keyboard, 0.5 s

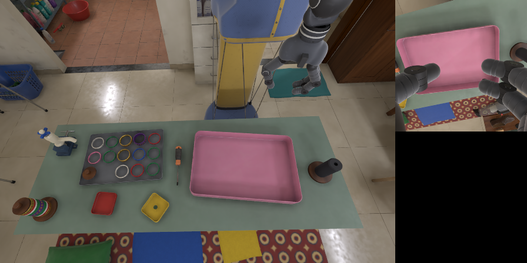R 265 463 413, 1 100 0, 96 -1 -28, 54, tips 0 -41 173, 15 35 165, -15 35 165. Base. Camera 914, -3 88 48, 100 4 0

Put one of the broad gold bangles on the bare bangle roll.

> a111 f48 s9 e5 z3 thumb 0 -1 -7 index 0 3 0 middle 0 3 0
